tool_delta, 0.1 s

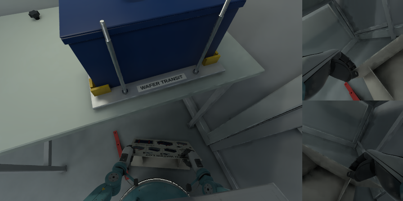R 180 798 64, -34 92 19, 6 -18 98, 0, tips 15 41 124, 20 53 125, 5 56 124. L -104 798 83, 15 98 15, -7 17 -98, 0, tips 15 -40 124, 21 -53 125, 5 -54 125. Base. Head -8 62. Camera 1046, 0 88 47, 100 0 0

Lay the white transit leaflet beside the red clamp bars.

R507502503500500500500t505522491i500486493m500494497 L493499500499500500501t502479491i499514493m500508496 B500500500 E501500
